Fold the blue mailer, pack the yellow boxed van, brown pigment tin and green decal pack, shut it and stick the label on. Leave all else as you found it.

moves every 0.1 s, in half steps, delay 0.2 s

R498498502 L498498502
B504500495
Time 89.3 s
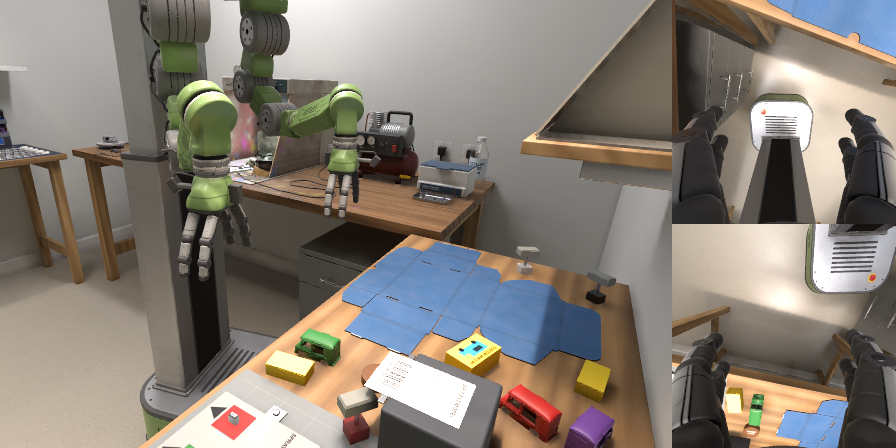C520 R443574418500600500529500596126t518426647i518574647m482574647r482426647e412539482 L503574496500600500471500404126t518574647i518426647m482426647r482574647e456527555

B514500484
R502500500 B527499469
L508504497 B539498456
B547497448
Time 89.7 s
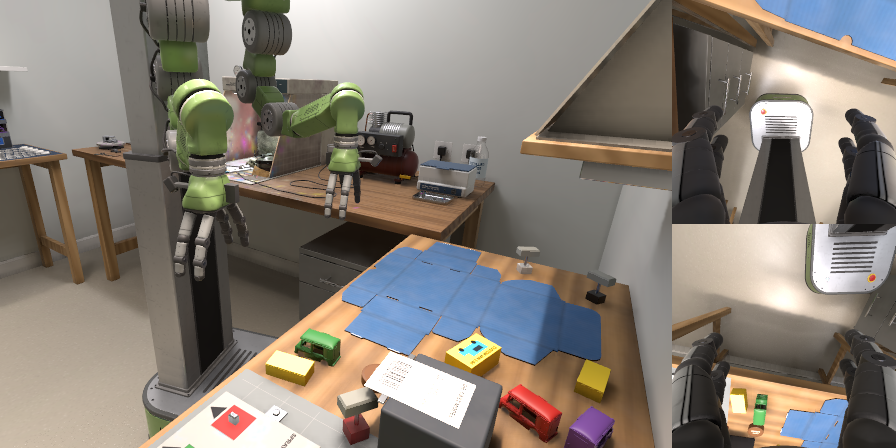C520 R442574416501600500533500595126t518426647i518574647m482574647r482426647e414539482 L504573493500600500468500405126t518574647i518426647m482426647r482574647e459527554

B549497445
B547497447
B541497453
B531498464
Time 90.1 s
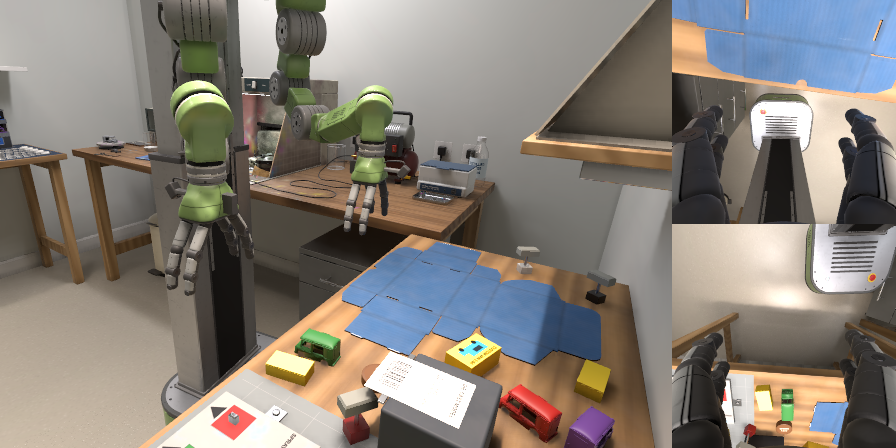C520 R445574404500600500547500588126t518426647i518574647m482574647r482426647e424539474 L519574470499600500453500412126t518574647i518426647m482426647r482574647e480527539

B518499479
hold
hold
hold
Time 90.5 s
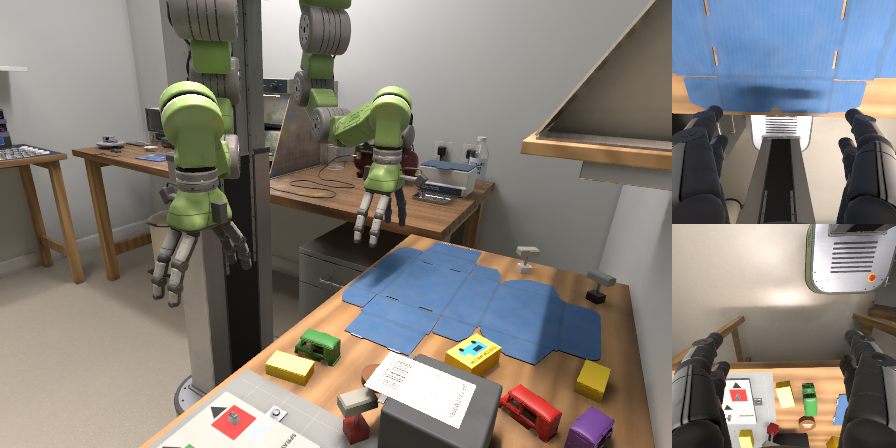C520 R444574396500600500555500583126t518426647i518574647m482574647r482426647e432539468 L523574455500600500445500416126t518574647i518426647m482426647r482574647e494527526

hold
hold
hold
hold
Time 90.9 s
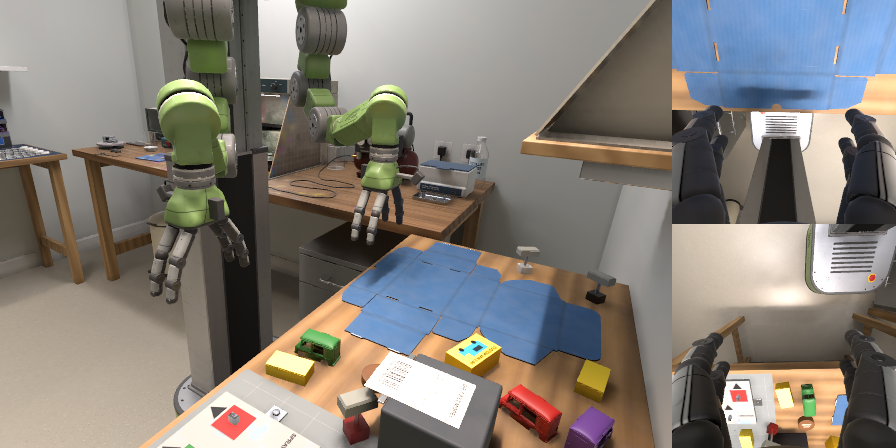C520 R443574398500600500555500584126t518426647i518574647m482574647r482426647e431539468 L522574457500600500445500416126t518574647i518426647m482426647r482574647e494527526

hold
hold
hold
R500506502e500508500 L500506502e500508500
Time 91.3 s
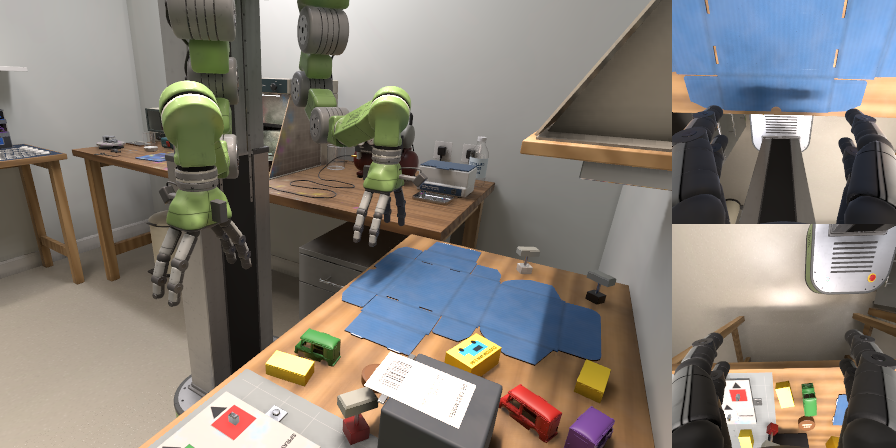C520 R444574397500600500555500584126t518426647i518574647m482574647r482426647e431539468 L523574456500600500445500416126t518574647i518426647m482426647r482574647e494527526

R500522500e500524500 L500522500e500524500
R500536500e500538500 L500536500e500538500
R500540502e500542500 L500540502e500542500
R500534502e500536500 L500534502e500536500
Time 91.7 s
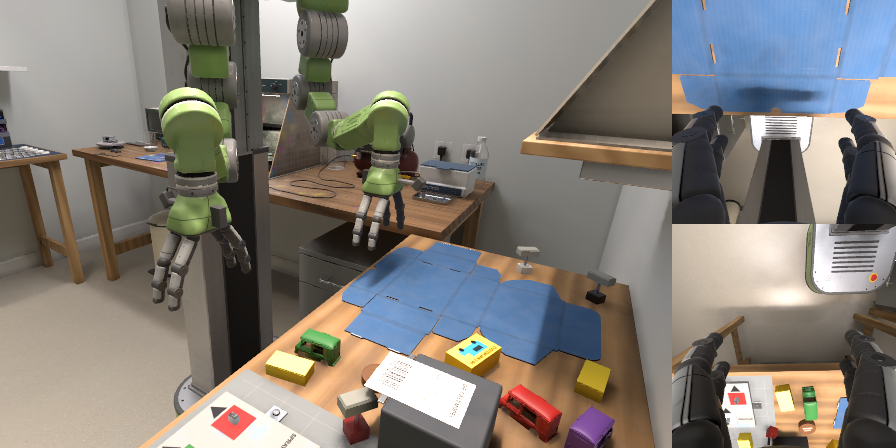C520 R443578397500600500555500584126t518426647i518574647m482574647r482426647e431541468 L523578456500600500445500416126t518574647i518426647m482426647r482574647e494529526

R498520502 L498520502e500522500
hold
hold
hold
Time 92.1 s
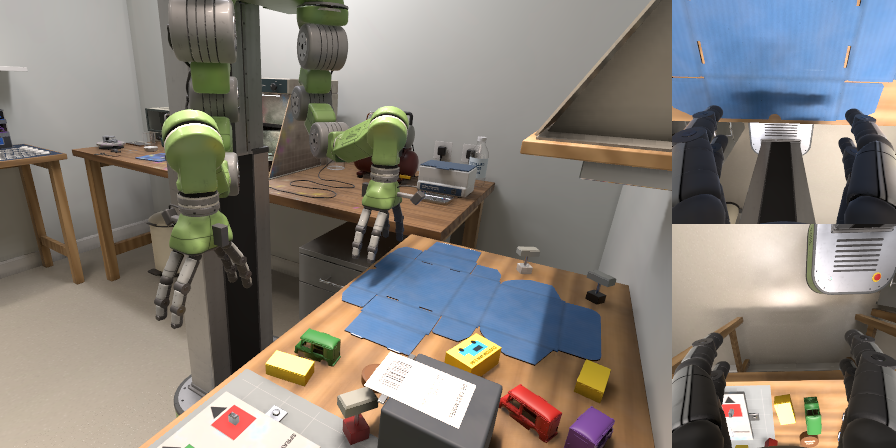C520 R443584397500600500555500584126t518426647i518574647m482574647r482426647e431549468 L523584456500600500445500416126t518574647i518426647m482426647r482574647e494537526

hold
L500500502
R511500515498492500500t500505500i500495500m500495500r500505500 L510502503500492500500
R531504538492478499500 L526504504500478502500
R544506555490470497500t500504500i500496500m500496500r500504500 L538506505498468502500
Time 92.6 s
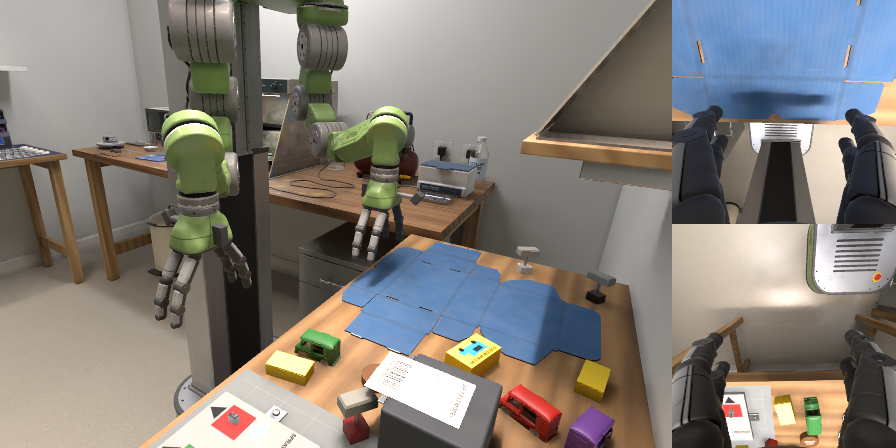C520 R444584397500600500554500584126t518426647i518573647m482573647r482427647e431549468 L523584456500600500446500416126t518574647i518426647m482426647r482574647e494537526

R548504559490468497500t500503500i500496500m500496500r500504500 L542506505498466502500
R548504559488466497500t500503500i500496500m500496500r500504500 L542506505500466502500
R542506553490470497500t500503500i500496500m500496500r500504500e453500538 L540506503500466502500
R524504532496482496500t500503500i500496500m500496500r500504500 L532504502500474500500
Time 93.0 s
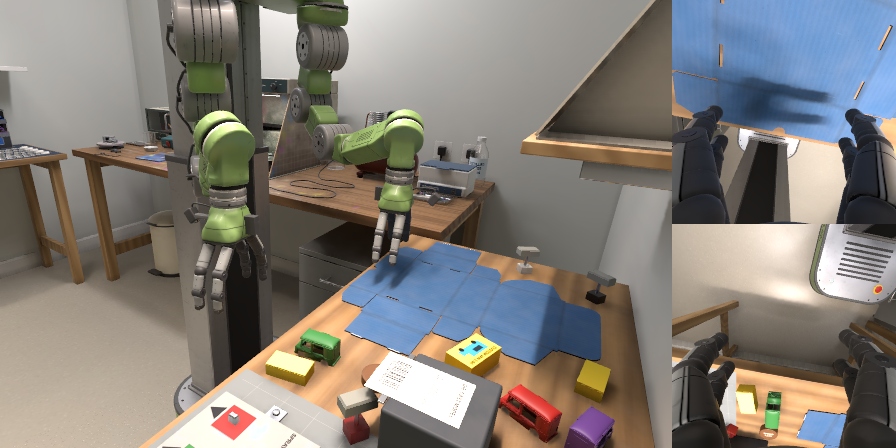C520 R454585408502600492534507594118t518433647i518566647m482566647r482434647e426552477 L531585457498600499467499406126t518574647i518426647m482426647r482574647e497538524

Rt500503500i500496500m500496500r500504500 L514500503500488500500
Rt500503500i500496500m500496500r500504500
Rt500503500i500497500m500497500r500504500
R498500502500500500500t500503500i500497500m500496500r500504500
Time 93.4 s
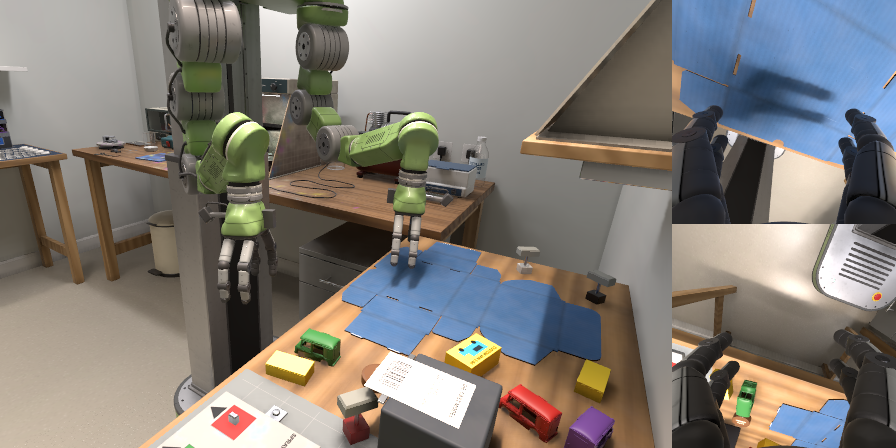C520 R458586414504599489523510597108t518437647i518561647m482561647r482439647e420552482 L537586457497600499482499402126t518574647i518426647m482426647r482574647e499538522

Rt500503500i500496500r500504500
Rt500503500m500496500r500504500
R500498500t500503500i500496500m500496500r500504500
Rt500503500i500496500r500504500
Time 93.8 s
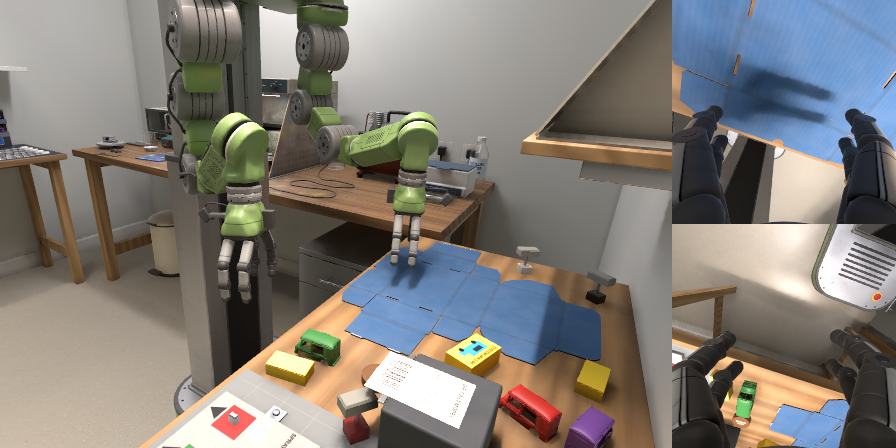C520 R458586414504599489523510597100t518441647i518557647m482557647r482443647e420552483 L537586457497600499482499402126t518574647i518426647m482426647r482574647e499538522

Rt500503500i500496500m500496500r500504500
Rt500504500i500496500m500496500r500504500
Rt500504500i500496500m500496500r500504500
Rt500504500i500496500m500496500r500504500
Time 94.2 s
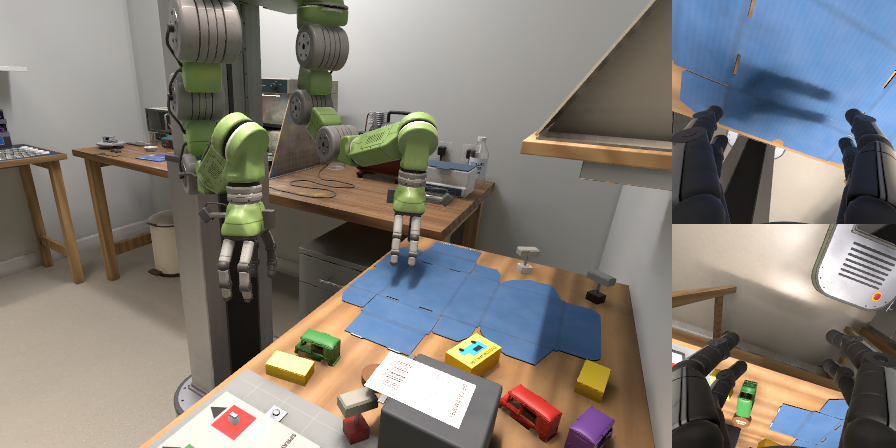C520 R458586413504599489523510597092t518445647i518553647m482553647r482448647e420552482 L537586457497600499482499402126t518574647i518426647m482426647r482574647e499538522

Rt500503500i500496500m500496500r500504500
Rt500503500i500496500m500496500r500504500
Rt500503500i500496500m500496500r500504500
Rt500504500i500496500m500496500r500504500
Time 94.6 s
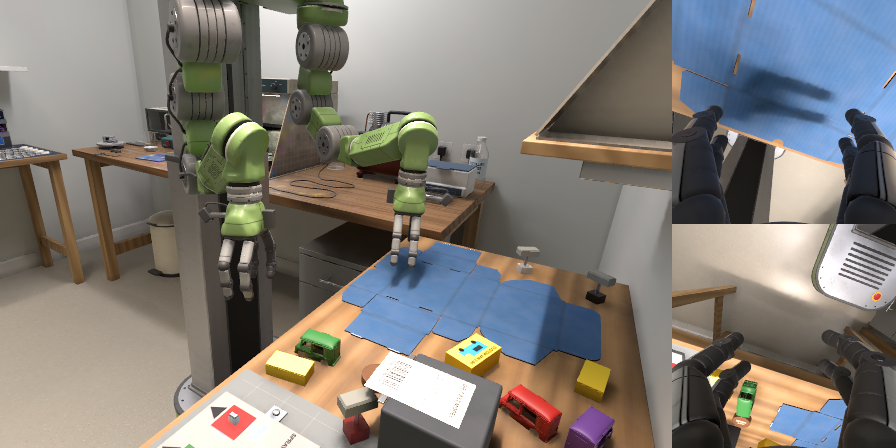C520 R458586413504599489523510597083t518449647i518548647m482548647r482453647e420552482 L537586457497600499482499402126t518574647i518426647m482426647r482574647e499538522

Rt500504500i500496500m500496500r500504500
Rt500504500i500495500m500495500r500505500
Rt500503500i500495500m500495500r500505500
Rt500503500i500495500m500495500r500505500
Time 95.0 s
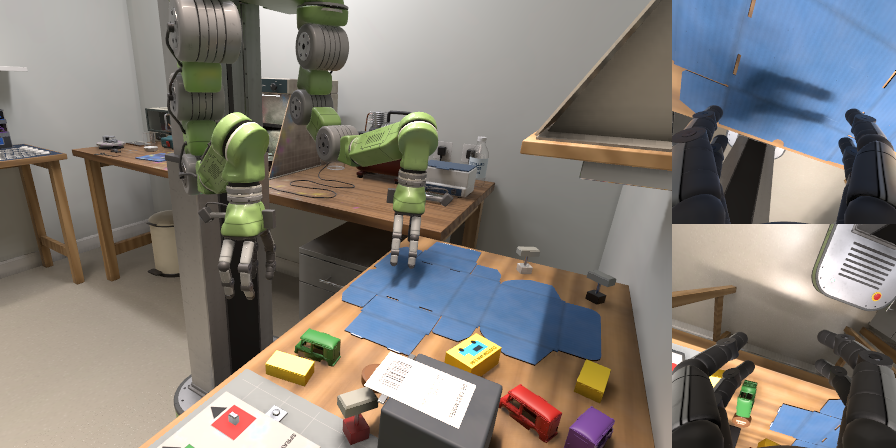C520 R458586413504599489523510597074t518454647i518544647m482544647r482457647e420552482 L537586457497600499482499402126t518574647i518426647m482426647r482574647e499538522

Rt500504500i500495500m500495500r500505500
Rt500504500i500495500m500495500r500505500
Rt500505500i500495500m500495500r500505500
Rt500505500i500495500m500495500r500505500
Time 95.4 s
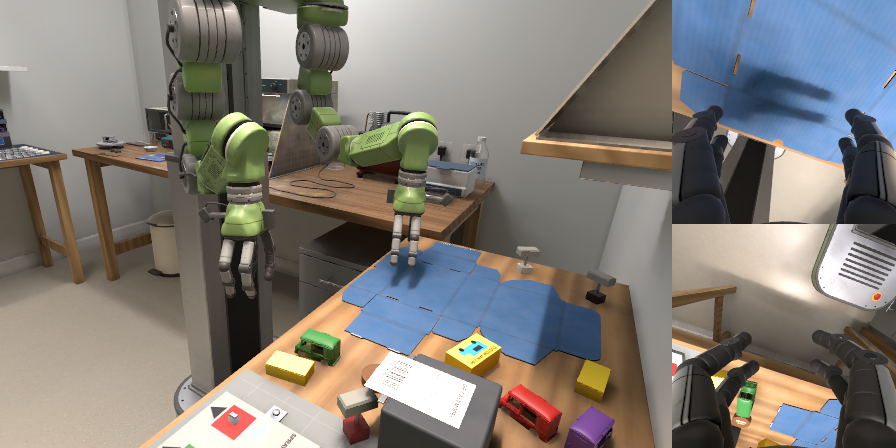C520 R458586413504599489523510597063t518458647i518538647m482538647r482463647e420552482 L537586457497600499482499402126t518574647i518426647m482426647r482574647e499538522

Rt500505500i500495500m500495500r500505500
Rt500505500i500494500m500494500r500506500
Rt500505500i500494500m500494500r500506500
Rt500505500i500494500m500494500r500506500
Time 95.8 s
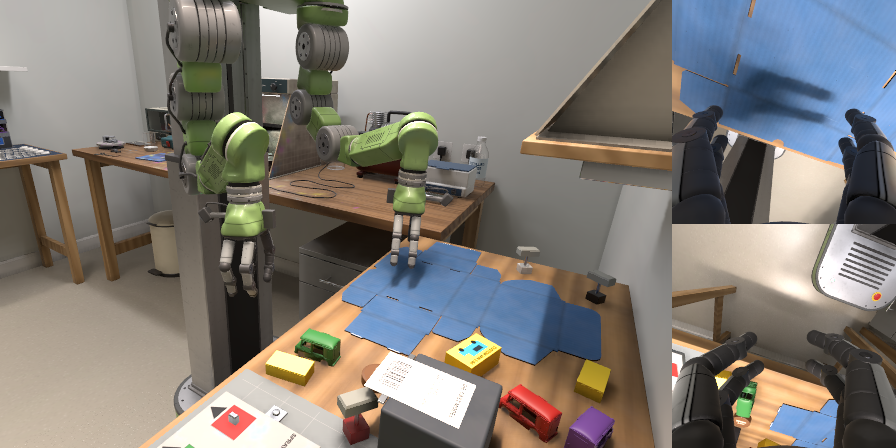C520 R458586413504599489523510597051t518465647i518532647m482532647r482469647e420552482 L537586457497600499482499402126t518574647i518426647m482426647r482574647e499538522

Rt500506500i500494500m500494500r500506500
Rt500506500i500494500m500494500r500506500
Rt500506500i500494500m500494500r500506500
Rt500506500i500494500m500494500r500506500
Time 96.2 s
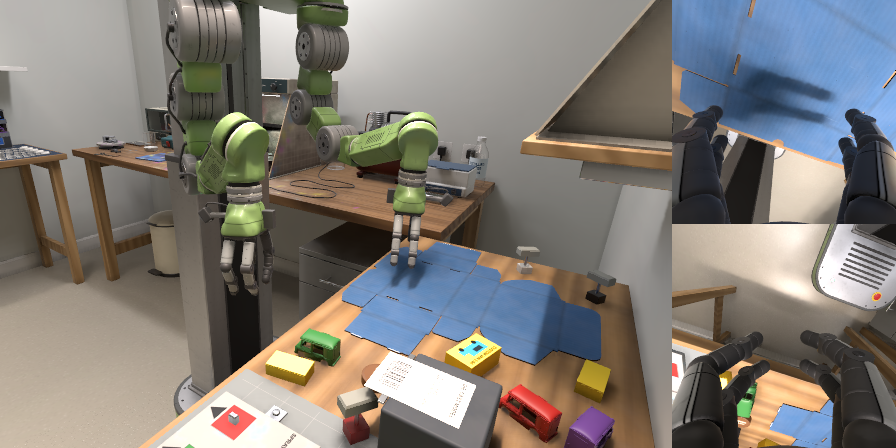C520 R458586413504599489523510597037t518471647i518525647m482525647r482476647e420552482 L537586457497600499482499402126t518574647i518426647m482426647r482574647e499538522

Rt500506500i500494500m500494500r500506500
Rt500506500i500494500m500494500r500506500
Rt500506500i500494500m500494500r500506500
Rt500506500i500494500m500494500r500506500
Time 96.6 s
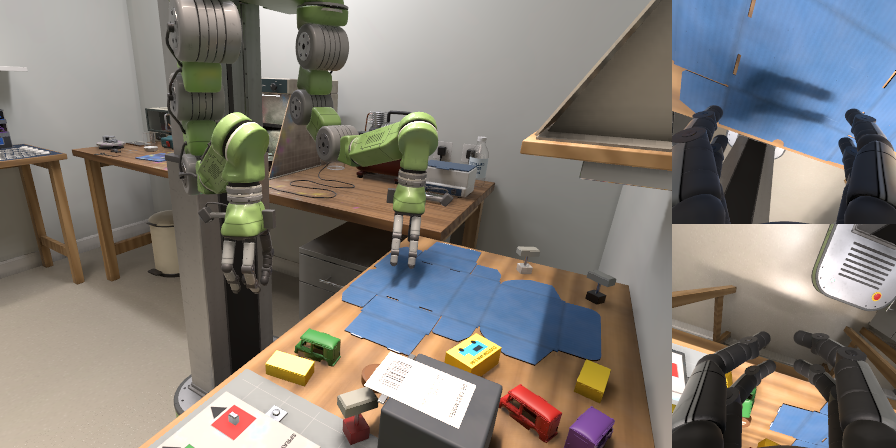C520 R458586413504599489523510597023t518479647i518518647m482518647r482483647e420552482 L537586457497600499482499402126t518574647i518426647m482426647r482574647e499538522

Rt500506500i500494500m500494500r500506500
Rt500506500i500494500m500494500r500506500
Rt500506499i500494499m500494499r500506499
R504498504498498500500t500506499i500494499m500494499r500505499 L502500502500498500500
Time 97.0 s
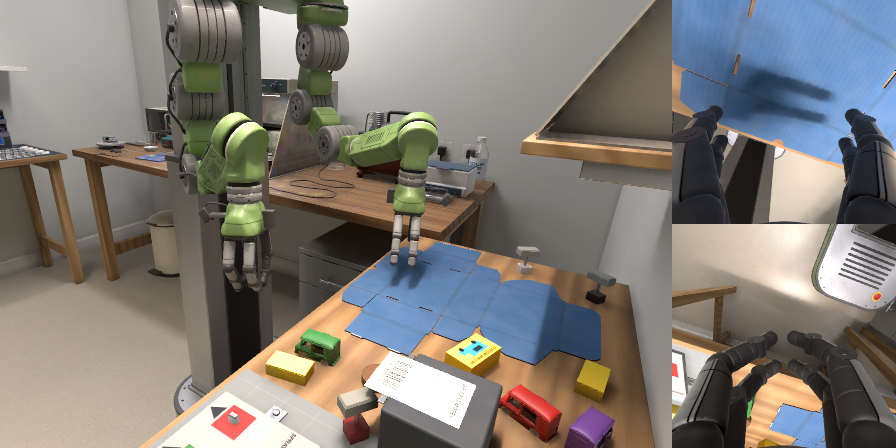C520 R458586413504599489523510597008t518487647i518511647m482511647r482490647e420552482 L537586457497600499482499402126t518574647i518426647m482426647r482574647e499538522

R537490515494486498500t500505500 L518502503500486500500
R574480527492472497500t500504500 L534506502498472502500
R589478534490466497500t500506497i500490495m500489495r500511495 L540506503498466502500
R589480538488464497500t500504498i500493497m500492497r500508497 L542506503500466502500
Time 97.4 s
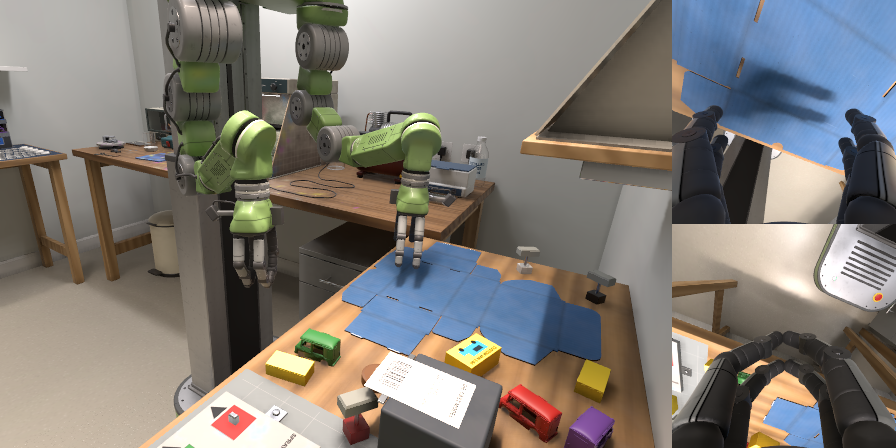C520 R464584415506599486516513598000t518493647i518506647m482507647r482493647e418552481 L540587457497600499489499401126t518574647i518426647m482426647r482574647e500538522

R577486543488464497500 L542506503500466502500
R568494547490466495500 L542506505498466502500
R556500556490466495500t500503498m500494497r500507497 L540506505498466502500
R547504563490464495500 L540504505500466502500
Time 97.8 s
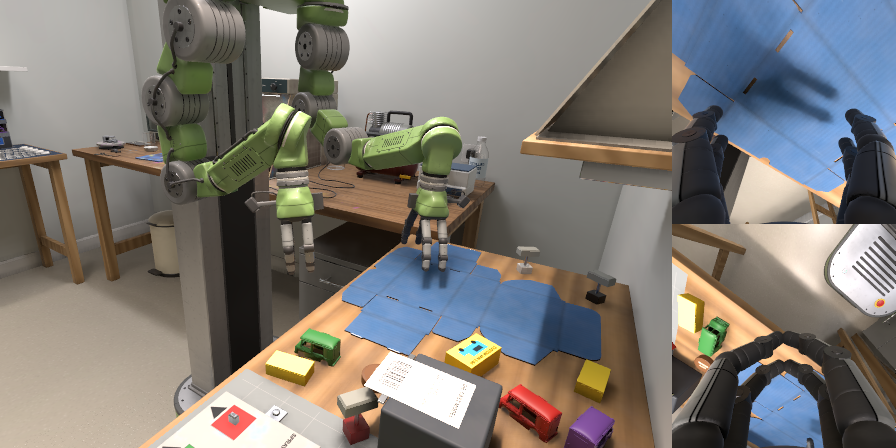C520 R483581423511597480490522597000t518493647i518506647m482506647r482494647e415554471 L549588457495600498515499401126t518574647i518426647m482426647r482574647e505539519

R539512565490464497500 L540504505500468500500
R535516568490464497500t500503499r500506497 L540506503500468500500
R531516570490464495500i500495498 L540506503500466502500
R531518570490466495500 L540506503498466502500
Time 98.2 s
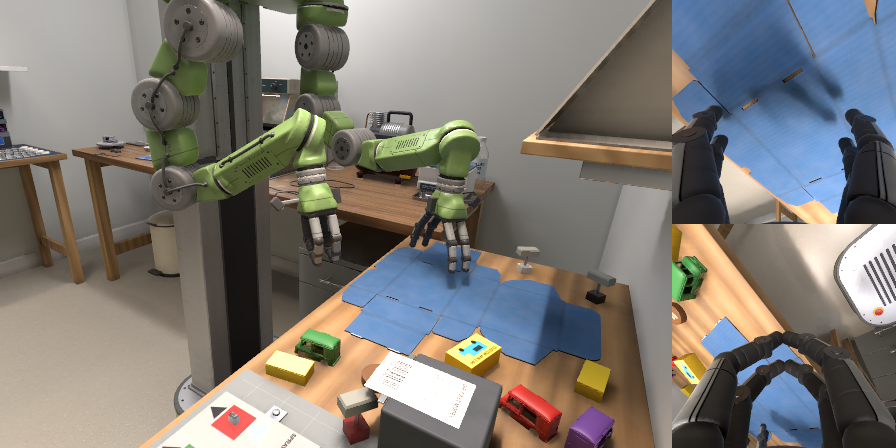C520 R493583436519595475466530589000t518493646i518505646m482506647r482494647e412555464 L558590458494600496540499408126t518574647i518426647m482426647r482574647e510539517

R531518570490466497500m500495498 L542506505498466502500
R529518570490464497500 L542506503500466502500
R529518570490464497500r500505498 L540504503500466500500
R529518570490464497500t500503499 L540504503498466500500
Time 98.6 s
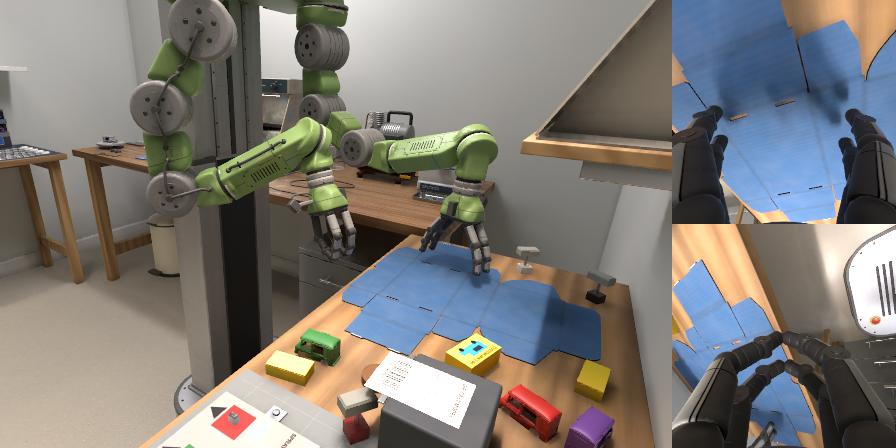C520 R501587451528592473445539574000t518493646i518505646m482506647r482494647e412556457 L568592458493600494563500422126t518574647i518426647m482426647r482574647e516539515

R529518570490464497500 L540506505498466502500
R529516566490468497500 L538506505500470502500
R517510541494480498500t500502498 L522502502500482500500
R505504514 L506498502
